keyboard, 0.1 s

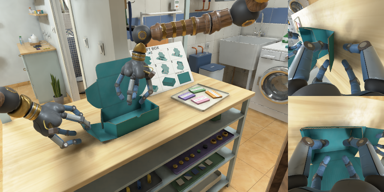R -71 392 770, -20 97 -14, -97 -18 17, 69, tips 0 -44 179, 44 0 179, 0 44 179, -44 0 179. L -283 453 624, 56 72 40, 0 48 -88, 69, tips 0 45 179, 45 0 179, 0 -44 179, -44 0 179. Base. Camera 1377, -2 44 90, 100 4 0

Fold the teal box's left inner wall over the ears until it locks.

L> x1
